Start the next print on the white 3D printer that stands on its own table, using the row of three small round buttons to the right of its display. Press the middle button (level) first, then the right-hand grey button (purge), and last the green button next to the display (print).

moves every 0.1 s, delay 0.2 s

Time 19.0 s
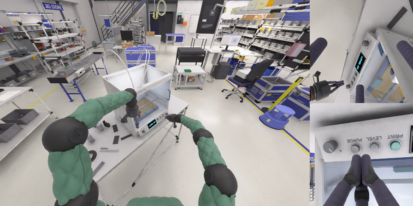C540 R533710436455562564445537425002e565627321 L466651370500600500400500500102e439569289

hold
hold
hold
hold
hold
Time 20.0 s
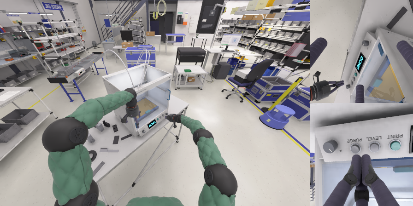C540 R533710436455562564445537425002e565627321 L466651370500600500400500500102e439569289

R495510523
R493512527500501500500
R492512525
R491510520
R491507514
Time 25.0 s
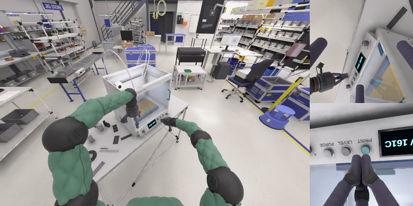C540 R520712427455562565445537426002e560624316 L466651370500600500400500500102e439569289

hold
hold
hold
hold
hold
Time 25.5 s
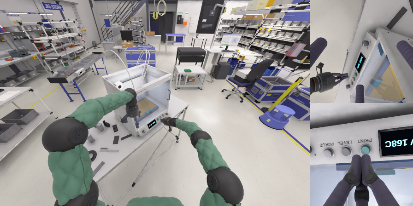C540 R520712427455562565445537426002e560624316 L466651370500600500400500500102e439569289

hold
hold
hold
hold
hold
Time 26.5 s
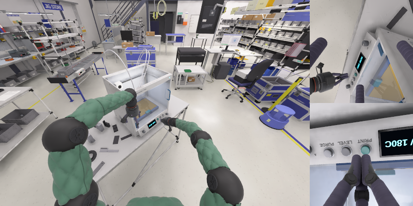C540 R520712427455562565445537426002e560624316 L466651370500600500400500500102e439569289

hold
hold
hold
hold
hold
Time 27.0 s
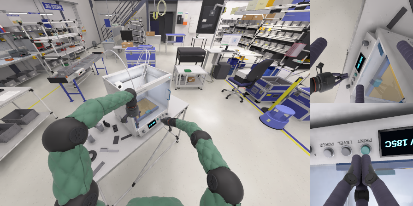C540 R520712427455562565445537426002e560624316 L466651370500600500400500500102e439569289

hold
hold
hold
hold
hold
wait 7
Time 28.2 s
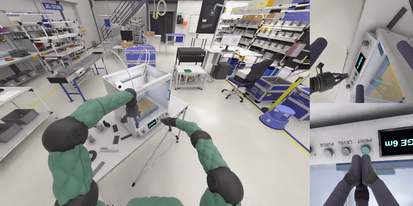C540 R520712427455562565445537426002e560624316 L466651370500600500400500500102e439569289

hold
hold
hold
hold
hold
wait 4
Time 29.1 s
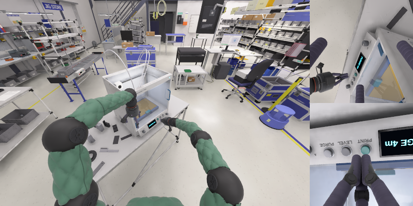C540 R520712427455562565445537426002e560624316 L466651370500600500400500500102e439569289

hold
hold
hold
hold
hold
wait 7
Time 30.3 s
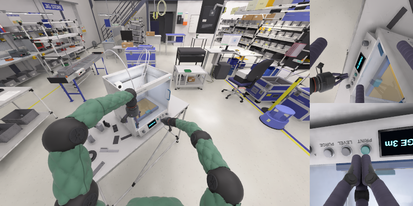C540 R520712427455562565445537426002e560624316 L466651370500600500400500500102e439569289

hold
hold
hold
hold
hold
hold
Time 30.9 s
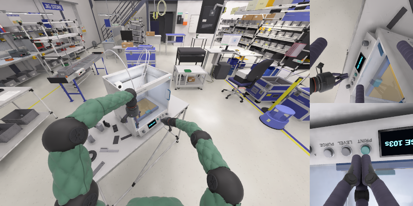C540 R520712427455562565445537426002e560624316 L466651370500600500400500500102e439569289

hold
hold
hold
hold
hold
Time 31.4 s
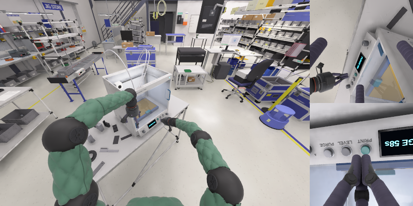C540 R520712427455562565445537426002e560624316 L466651370500600500400500500102e439569289

hold
hold
hold
hold
hold
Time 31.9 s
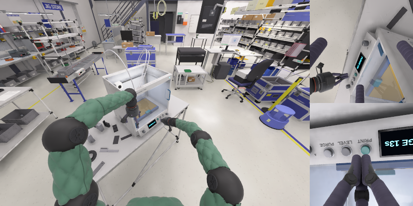C540 R520712427455562565445537426002e560624316 L466651370500600500400500500102e439569289

R494502504
R489507510
R484511516
R483512518
R484510515
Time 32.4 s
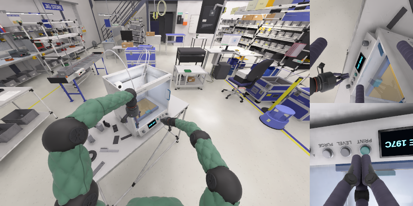C540 R518713429455562564445537425002e558627319 L466651370500600500400500500102e439569289

R487508512
R491504507
R494502504
R496501502
hold
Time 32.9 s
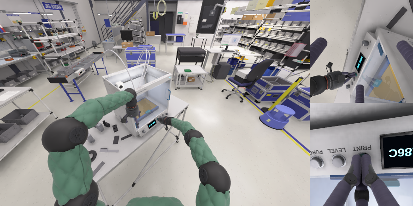C540 R512717435455562564445537426002e555632323 L466651370500600500400500500102e439569288

R497500501
hold
L499499500
hold
R499498499
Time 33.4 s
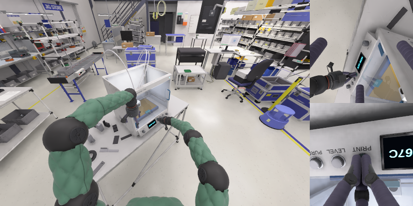C540 R512718436455562564445537426002e554632324 L465651371500600500400500500102e438569290

R503495495
R510490488
R517485479
R525477472500500501540 L500498497
R530470466500499501540
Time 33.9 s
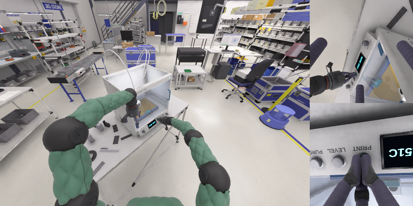C540 R514716433455562565444537426002e556629321 L465651371500600500400500500102e439569289

R533466464500499500540
R534464463500499500540
R531466465500500500540
R528469469500500500540
R522475474499500500540
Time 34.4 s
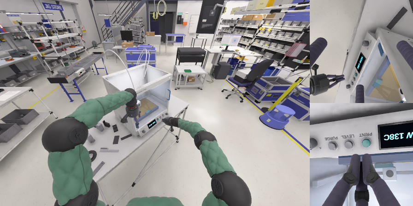C540 R526704421455561565445538426019e565615308 L466651370500600500400500500102e439569289

R517481481499500500540
R510488487499500500537
hold
R501497496
hold
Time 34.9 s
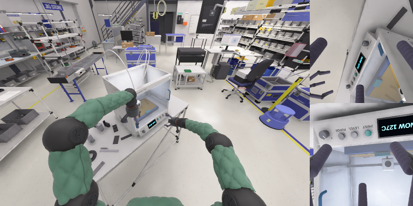C540 R534696412455561565444537426102e569608301 L466651371500600500400500500102e439569289

hold
hold
hold
hold
hold
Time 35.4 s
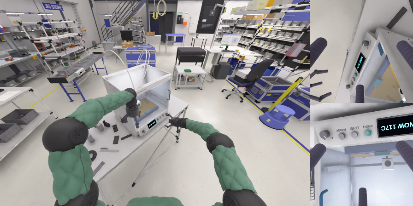C540 R534696412455562565444537426102e570607301 L466651370500600500400500500102e439569289

hold
hold
hold
hold
hold
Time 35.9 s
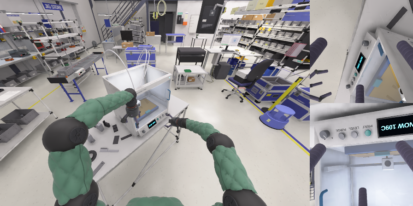C540 R534696412455562565444537426102e569607301 L465651371500600500400500500102e439569289

hold
hold
hold
hold
hold
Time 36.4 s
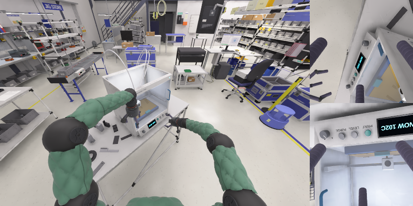C540 R534696412455562565444537426102e569607301 L465651371500600500400500500102e439569289

hold
hold
hold
hold
hold
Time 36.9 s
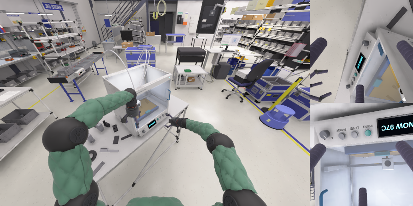C540 R534696412455562565444537426102e569607301 L465651371500600500400500500102e439569289

hold
hold
hold
hold
hold
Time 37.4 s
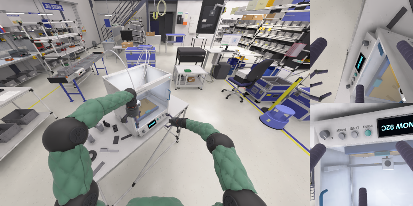C540 R534696412455562565444537426102e569607301 L465651371500600500400500500102e439569289

hold
hold
hold
hold
hold
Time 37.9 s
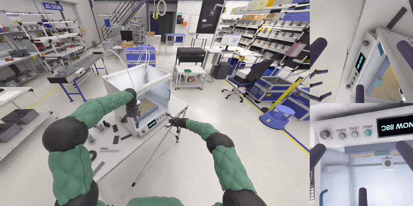C540 R534696412455562565444537426102e569607301 L465651371500600500400500500102e439569289

hold
hold
hold
hold
hold
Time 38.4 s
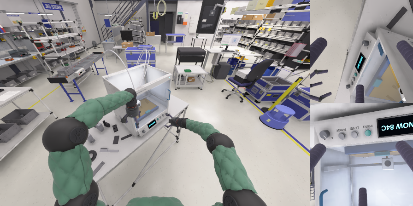C540 R534696412455562565444537426102e569607301 L465651371500600500400500500102e439569289

hold
hold
hold
hold
hold
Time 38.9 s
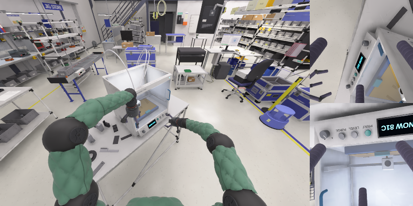C540 R534696412455562565444537426102e569607301 L465651371500600500400500500102e439569289

hold
hold
hold
hold
hold
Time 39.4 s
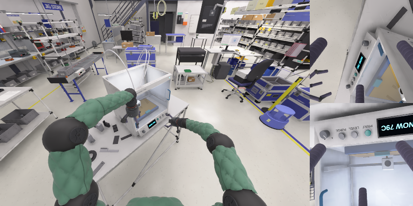C540 R534696412455562565444537426102e569607301 L465651371500600500400500500102e439569289

hold
hold
hold
hold
hold
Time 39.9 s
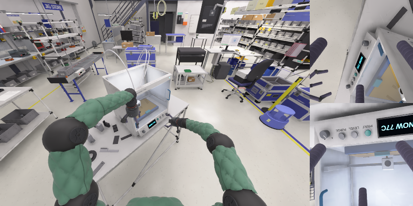C540 R534696412455562565444537426102e569607301 L465651371500600500400500500102e439569289

hold
hold
hold
hold
hold
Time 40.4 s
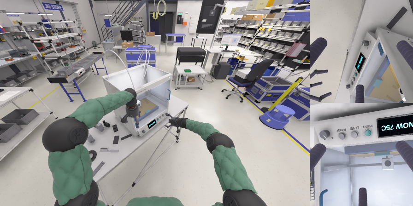C540 R534696412455562565444537426102e569607301 L465651371500600500400500500102e439569289

hold
hold
hold
hold
hold
